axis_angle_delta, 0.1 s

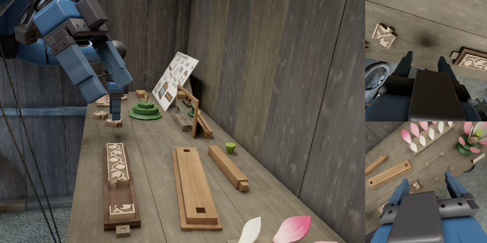R 439 -279 329, 56 -10 -82, -17 -98 0, 94. L 316 314 93, 0 -1 -100, 33 -95 1, 68. Base. Camera 543 -712 423, 2 95 -31, 100 0 8

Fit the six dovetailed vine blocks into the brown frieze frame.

right position: 0.0 0.0 0.0
left position: -2.2 6.0 -0.2; rotation: 0.03 0.03 1.00 17.0
base: 0.0 0.0 0.0
